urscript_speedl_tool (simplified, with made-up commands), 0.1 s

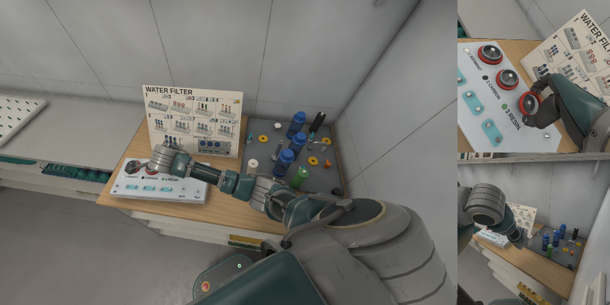R -238 632 367, 0 100 0, -36 0 93, 56, tips 15 10 124, 24 81 125, 7 82 125, -11 43 56, -22 42 51. Base. Head -27 56. Camera 725, 0 83 56, 100 0 0

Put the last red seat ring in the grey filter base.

speedl(in_tool([0.010, 0.010, 0.002, 0.00, 0.00, 0.00]), a=5)
rq_move(145)
set_thumb([0.000, 0.000, 0.000])
set_index([0.000, 0.000, 0.000])
set_middle([0.000, 0.000, 0.000])
set_ring([0.000, 0.000, 0.000])
set_little([0.000, 0.000, 0.000])
set_base([0.000, 0.000, 0.00])
set_head([0.00, 0.00])
